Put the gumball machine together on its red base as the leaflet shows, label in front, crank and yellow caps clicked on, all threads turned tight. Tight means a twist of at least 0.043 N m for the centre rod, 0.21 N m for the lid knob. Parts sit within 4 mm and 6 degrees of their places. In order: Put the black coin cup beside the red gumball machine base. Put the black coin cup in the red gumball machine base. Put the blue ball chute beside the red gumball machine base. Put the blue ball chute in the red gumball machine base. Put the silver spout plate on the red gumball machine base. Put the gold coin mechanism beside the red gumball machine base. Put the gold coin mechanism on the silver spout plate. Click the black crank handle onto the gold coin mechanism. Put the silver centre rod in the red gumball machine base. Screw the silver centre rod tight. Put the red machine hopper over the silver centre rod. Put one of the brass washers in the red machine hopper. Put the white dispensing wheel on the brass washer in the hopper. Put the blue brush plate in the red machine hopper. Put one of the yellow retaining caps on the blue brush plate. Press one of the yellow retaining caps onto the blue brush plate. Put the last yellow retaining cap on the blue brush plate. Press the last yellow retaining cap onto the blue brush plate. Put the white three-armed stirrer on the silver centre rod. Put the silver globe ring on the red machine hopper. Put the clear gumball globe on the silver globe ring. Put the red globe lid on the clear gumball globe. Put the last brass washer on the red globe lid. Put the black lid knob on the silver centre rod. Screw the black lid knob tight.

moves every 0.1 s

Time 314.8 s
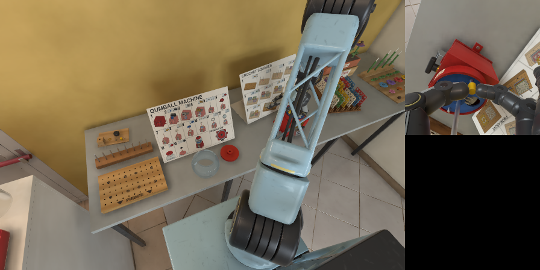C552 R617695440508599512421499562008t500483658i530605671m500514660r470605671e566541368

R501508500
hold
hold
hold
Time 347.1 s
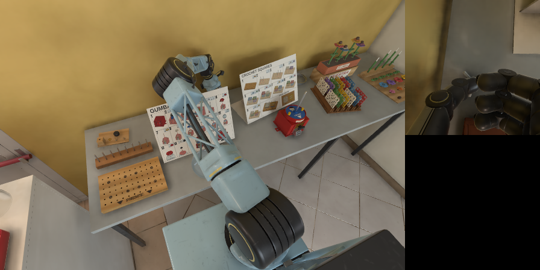C552 R519718501529595512547497412000t500501676i530514632m500515632r470514632e473604390

R500502500
R500500500
hold
Rt500499501
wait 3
R501500499
R503500497t500498501
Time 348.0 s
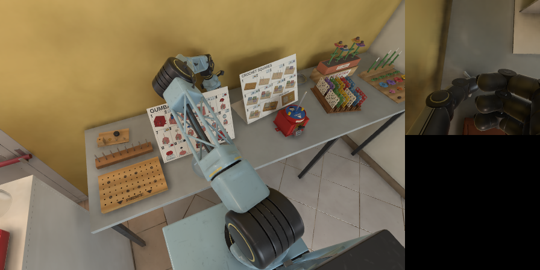C552 R519718500529595512547497412000t500500676i530514632m500515632r470514632e473604390

R504501495
R505501494
R506501494t500499500
R507501493
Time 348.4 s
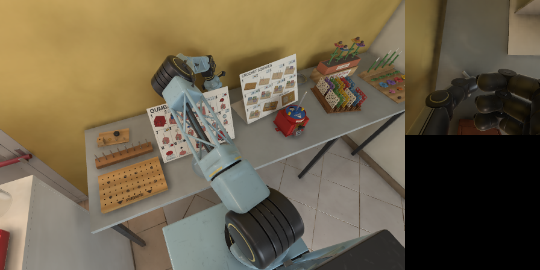C552 R521718498529595512547497412000t500500676i530514632m500515632r470514632e473602390

R509501491
R510501489
R511501489
R511500489
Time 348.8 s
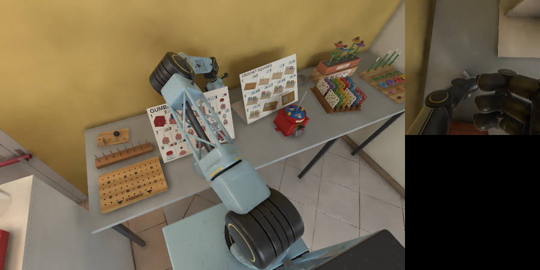C552 R525718494529595512547497412000t500500676i530514632m500515632r470514632e472599389

R511500488
R511501488
R510500489
R509500491t500500501
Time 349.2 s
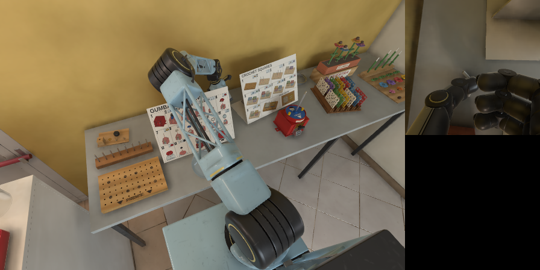C552 R529718489529595512547497412000t500499676i530514632m500515632r470514632e472595388

R508501492
R507501493
R506501494
R505501495
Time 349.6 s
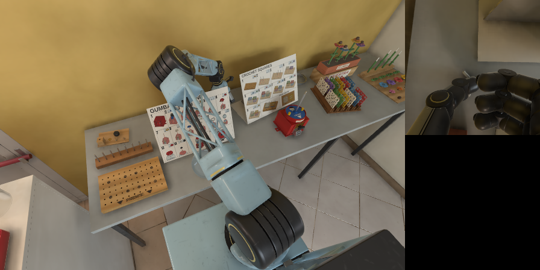C552 R532718487529595512547497412000t500500676i530514632m500515632r470514632e473593387

R503501497
hold
hold
R500493499t500499500
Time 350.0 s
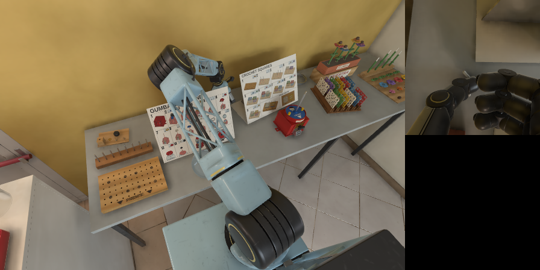C552 R532718486529595512547497412000t500500676i530514632m500515632r470514632e473592387

R499485499
R495480497
R491483495
R488485494
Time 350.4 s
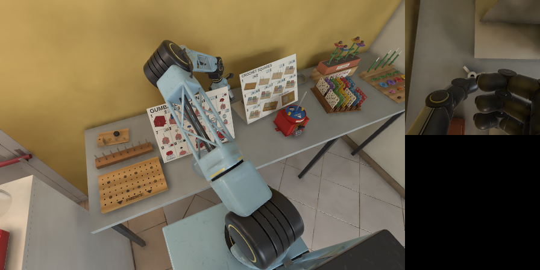C552 R530711485529595512547497412000t500500676i530514632m500515632r470514632e471587385

R488488494
R492492496t500501500
hold
hold
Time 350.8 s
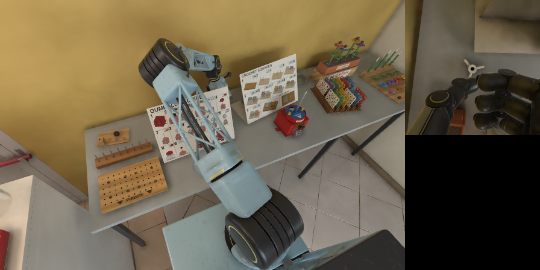C552 R527708483529595512546497412000t500500676i530514632m500515632r470514632e469585382

hold
Rt500499500i500500501m500500501r500500501
Rt500487505i500508516m500504514r500508516
Rt500457510i500540540m500524537r500540539
Rt500429506i500582536m500556545r500579538
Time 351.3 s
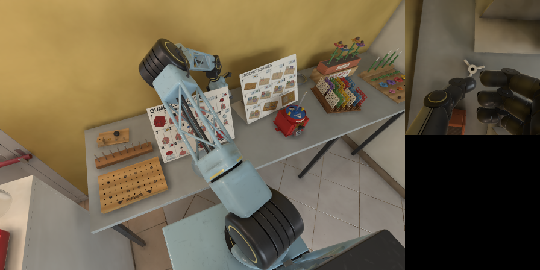C552 R527708483529595512546497412010t500488681i530524652m500521650r470524652e469585382

Rt500430499i500594510m500566529r500591512
Rt500442490i500571486m500547509r500570488
Rt500465490i500535483m500525498r500537481
hold
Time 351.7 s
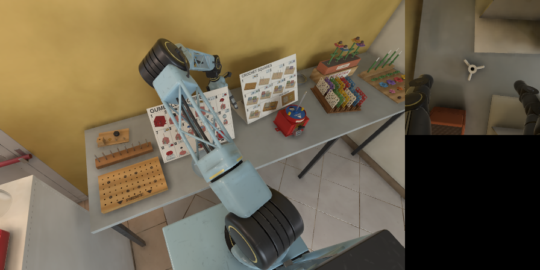C552 R527708483529595512546497412148t500415679i530620661m500586679r470618662e469585382

Ri500504496r500506495
R500498500t500499499m500498500
R497490499499499500500t500504499i500501499m500494500
R494480498499497500500t500508499m500491500
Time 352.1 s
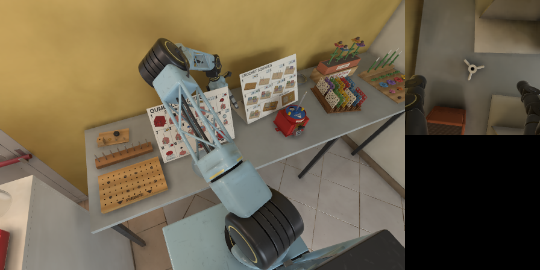C552 R527707483529595511547496412152t500410677i530624657m500587678r470625657e469584382

R493473497498494499500t500510499m500490500
R494471498498491499500t500510500m500490500
R496471500496488498500t500509500m500489500
R497470501495486498500t500508500m500489500
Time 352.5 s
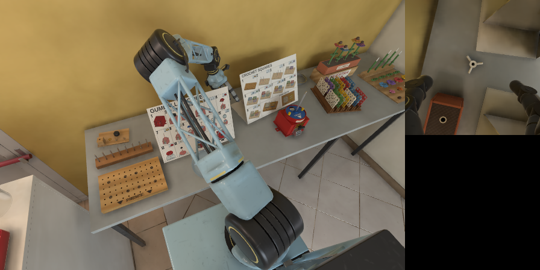C552 R524695482529595512557493418129t500422676i530625657m500574678r470625657e469576378

R497469502495485498500t500506500m500489500
R497469502496486498500t500506500m500489500
R498470502495486498500t500507500m500489500
R499469503495485498500t500508499m500489500
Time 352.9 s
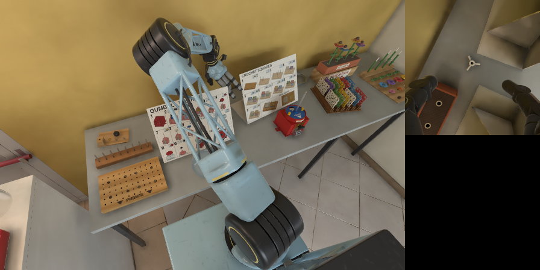C552 R523683483529595512573486433108t500429677i530625657m500560678r470625657e471568375

R500469503495485498500t500508499m500489500
R500469502495485498500t500509499m500489498
R500469502495485498500t500509500m500488493
R500469503495485498500t500509500m500488488
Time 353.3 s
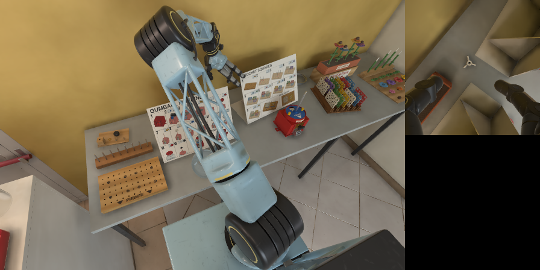C552 R523670484530595511585479452084t500439676i530625657m500546676r470625657e475561373

R501469504495486498500t500510500m500489485
R500469503495485498500t500510500m500490489
R501468503495484498500t500509497m500491494
R502466503495484498500t500510492m500490498
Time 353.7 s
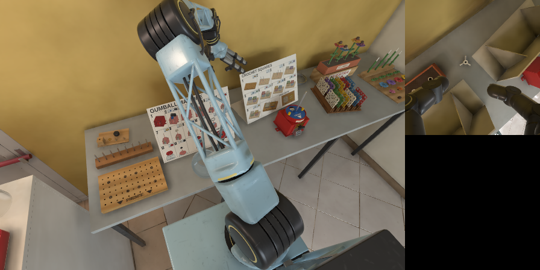C552 R523657485530595511593474473059t500449675i530625657m500532661r470625657e479554370

R504463504494483498500t500511487m500490499
R505461504494481498500t500511484m500494499
R509465503493479498500t500510489m500495500
R514473501493479497500t500509494m500495500
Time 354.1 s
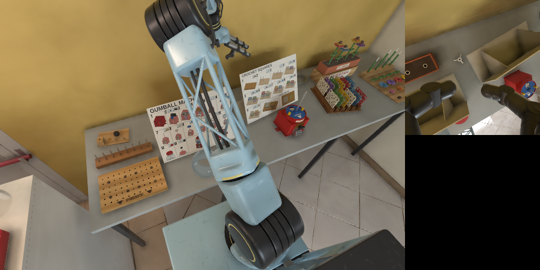C552 R525642487530595511595469502036t500464659i530625657m500523660r470625657e485548369

R517485501493478497500t500507499
R516497500493478497500t500506500
R513517498493478497500t500505501
R508535497493478497500t500506500e503506507
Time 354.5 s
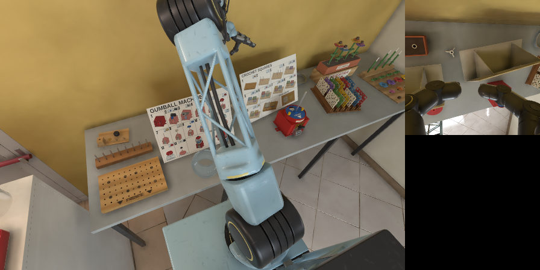C552 R532640487531594511588467535024t500472658i530625657m500519660r470625657e491545369

R503546496492478497500t500505500
R500545496493478497500t500505500
R500544496493479498500t500505500
R499544496493479498500t500502499i500498501m500495498r500499501
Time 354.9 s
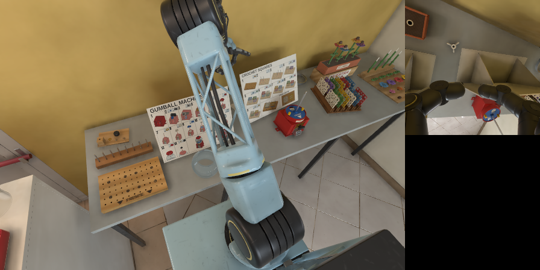C552 R533659485531594510571469564018t500477658i530625657m500519660r470625657e492549373

R497543497493479498500t500501500i500500501m500499500r500501500
R496541497494480497500t500501499m500498499r500500501
R497540497494481498500t500501500m500502501r500500499
R496540498494481498500i500501500r500499500
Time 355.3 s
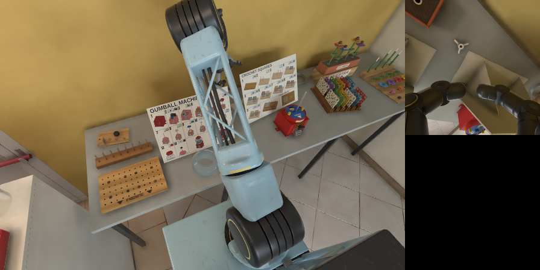C552 R531676484532594510548475584015t500478658i530624657m500516659r470624658e493554378

R496540498494480498500r500501499
R495540498494480498500t500501500
R495539498494481498500
R495539498494481498500
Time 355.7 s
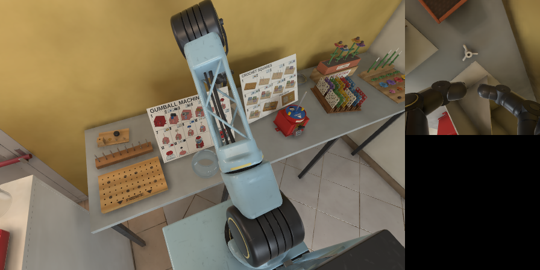C552 R529693483532594510521482596016t500479658i530625657m500518660r470625656e494561383

R495538499494481498500
R495537499494482498500
R496535500495484498500
R496532501495485498500
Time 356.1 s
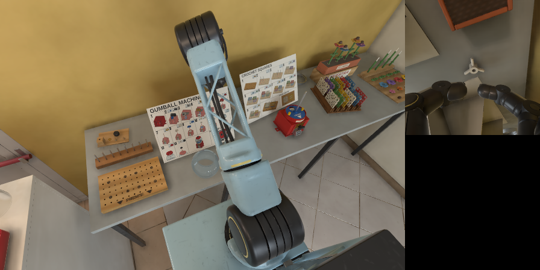C552 R527709483533594510495491599015t500479658i530625657m500518660r470625657e495569388

R497528502496486499500
R498523503496488499500
R500514502498493499500
R499505501
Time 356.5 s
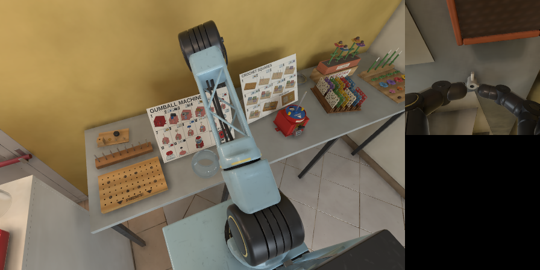C552 R526718484533594510479497598015t500479658i530625657m500518660r470625657e496576391

hold
hold
R504512501500498501500
R507523501
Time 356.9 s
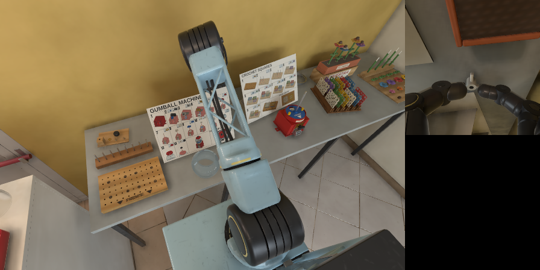C552 R527720485533594511478497597015t500480658i530625657m500518660r470625657e497577392

R508526501500498500500
R505518502
R502509500
hold
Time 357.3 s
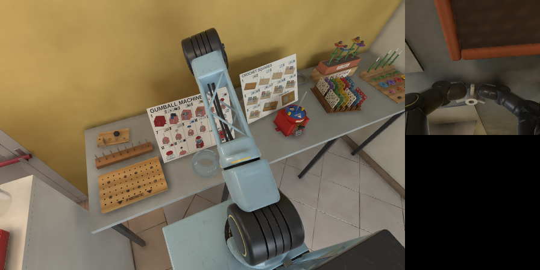C552 R529727485532594511476496597015t500480657i530625656m500518660r470625657e498582394

hold
R500501500i500499501
R500502500
R500503500t500499501i500498501
R500500500i500499501
Ri500498501
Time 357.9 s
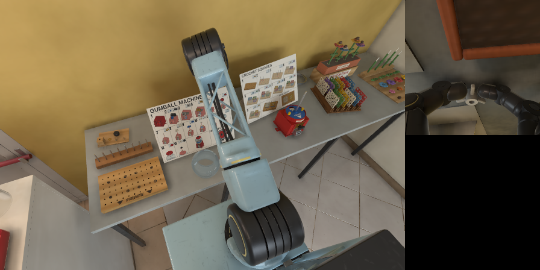C552 R529728485532594512476496597015t500480657i530625656m500518660r470625657e498582394

Ri500498502
hold
Rt500499501i500498502
hold
Rt500503501i500499501m500497500
Rt500505500m500495500
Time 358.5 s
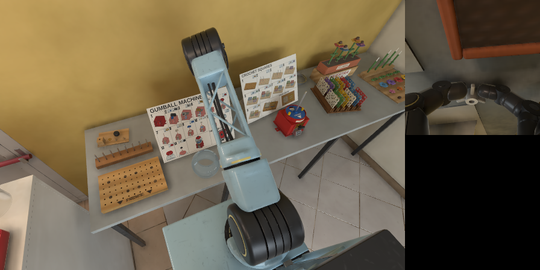C552 R529727485532594512476496597013t500481658i530625657m500517660r470625657e498582394

Ri500499500m500495500
Rt500504500i500499500m500495500
Rt500503500m500495500
Rt500503500i500500501m500495500
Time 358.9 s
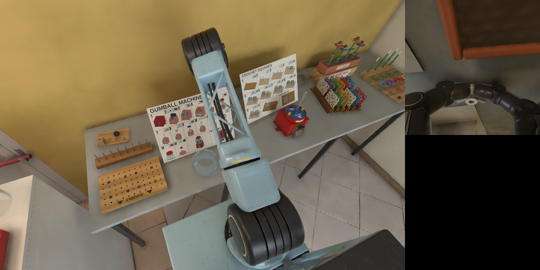C552 R529727485532594512476496597003t500485658i530625656m500511661r470625657e498582394

Rt500499500m500499499
Rt500501499i500498503m500496497r500496504
Rt500502498i500493506m500495496r500493506
Ri500492507r500493506
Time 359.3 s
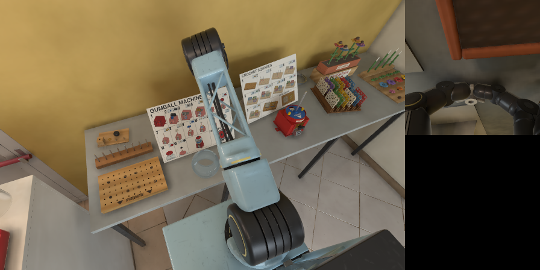C552 R529727485532594512476496597002t500485657i530623658m500511659r470620661e498582394

Rt500503499i500489509m500495498r500492506
R501502499i500488509r500492506
Ri500488509r500492506
Rr500492505
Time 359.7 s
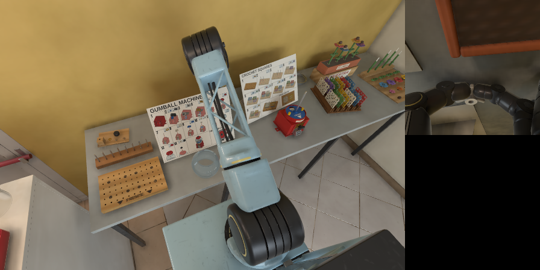C552 R529727486531594514476494597002t500485657i530616664m500510660r470611668e498581394

Ri500491507m500494497r500492505
Rr500492505
Rr500492505
R501500498r500493504
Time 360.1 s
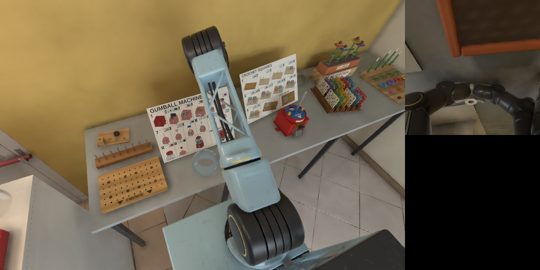C552 R529727485531594514476493597002t500485657i530616664m500510660r470602674e498580394

R500492498
R499480497
R498466496497502499500
R497455496498503500500m500495498
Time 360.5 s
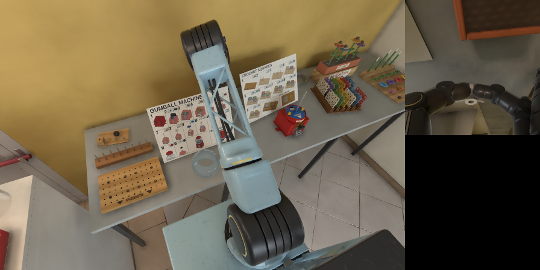C552 R528717484532594511478496597002t500485657i530608670m500510660r470599675e498575391

R497450495499504500500i500501499m500496498r500500499
R498449496499506500500m500495498r500501499
R498448496499509500500m500494497r500499500
R499447498499511501500i500502499r500498501
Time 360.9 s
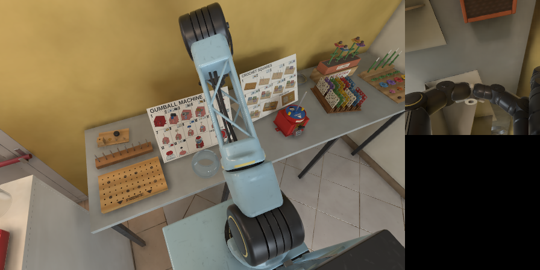C552 R527696482532594508487496599002t500485657i530606672m500510660r470598675e498563385

R500446499499512501500r500497501
R503445501500512501500
R505446503500511501500
R508446505499511500500
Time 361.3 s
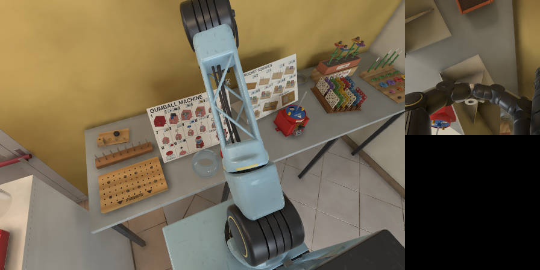C552 R529673482531595503503496600002t500485657i530608670m500510660r470595676e500553379

R513448506499512500500
R519450506499512500500
R529453504499512500500
R540458501499513500500
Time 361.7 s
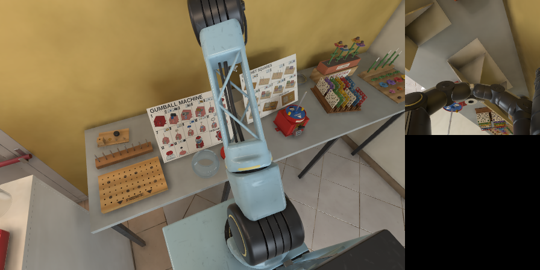C552 R538653484531595497520496598002t500485657i530608670m500510660r470595676e505549377

R551468494499513500500
R558478487499513499500
R560487481500514499500m500496498
R561494477500514499500t500502499i500502499m500497498r500503499
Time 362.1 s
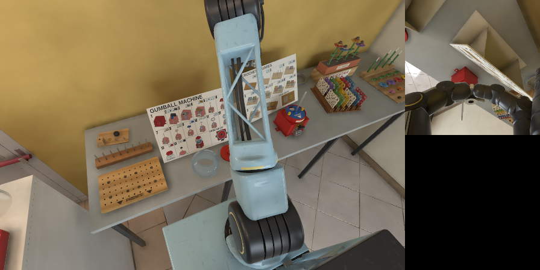C552 R561645478531595491539496592002t500485657i530609670m500510660r470595676e514545377

R561499475499514499500i500504497r500508496
R561502475499514498500i500505496r500510495
R560503474499513498500i500506496r500509495
R560503474500512498500r500507496
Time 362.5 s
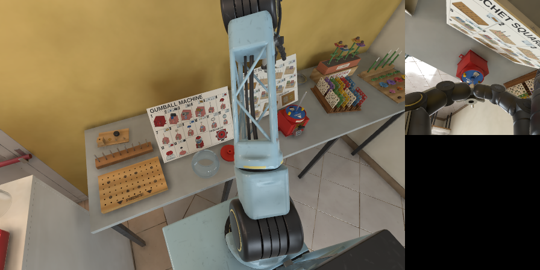C552 R586646467530594484556496583002t500485657i530611668m500511660r470606670e523544376

R560503474500508499500
R560504475500505499500
R560504475i500504497r500502499
R555506476
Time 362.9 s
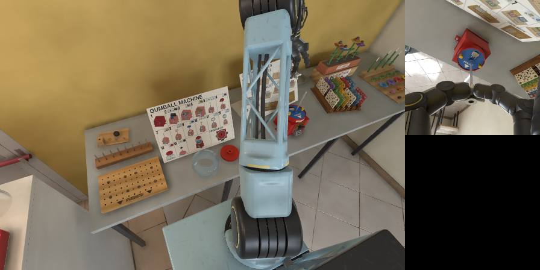C552 R611647457530594482561496579002t500485657i530614666m500511660r470609668e534542376

R547511476
R534518479
R519521483
R508519487
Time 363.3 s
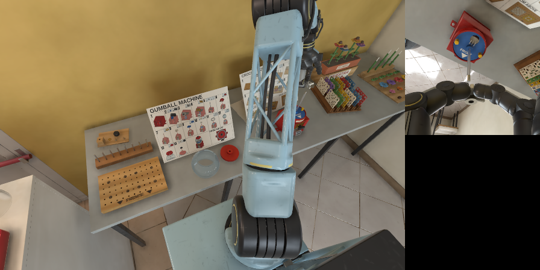C552 R623655449529594482561496579002t500485657i530617664m500511660r470610668e541542375

R502510493i500499501m500496498r500498501
Ri500498502r500496502
Ri500499501m500497499r500498501
Rr500501500
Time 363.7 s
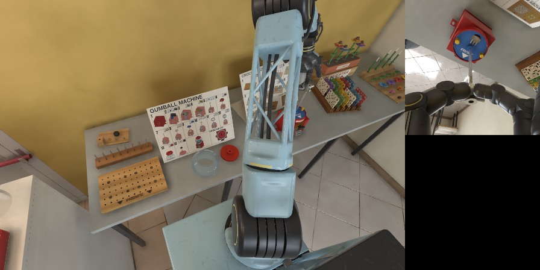C552 R624656447530594482561496579002t500485657i530614666m500511660r470607670e541542375

R500503500500500499500i500502499r500503499
R499510501501500497500t500501500m500497498r500502499
R498514501502499496500
R497513501
